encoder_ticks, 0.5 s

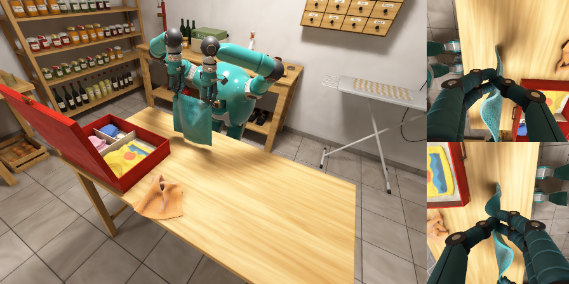R joints 152 42 -76 66 118 -112 -115, 502 -19 289, -1 0 -100, -100 -1 1, 0, tips 0 -8 145, 12 5 147, -12 4 146. L joints 161 63 -96 80 -54 106 52, 504 154 283, -1 0 -100, 100 0 -1, 0, tips 0 0 143, 12 -11 145, -12 -11 145. Torso joints 326. Base. Camera 1203 565 714, -69 -36 -63, -50 86 5
3780,2522,1186,2804,3389,772,735,0,0,-8,145,12,5,147,-12,4,146,3876,2760,958,2958,1437,3254,2643,0,0,0,143,12,-11,145,-12,-11,145,326,0,0,2048

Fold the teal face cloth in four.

3781,2519,1184,2803,3388,769,734,0,0,11,135,12,-11,139,-12,-12,138,3876,2761,958,2957,1436,3254,2642,0,0,-13,135,12,1,140,-12,0,140,326,0,0,2048
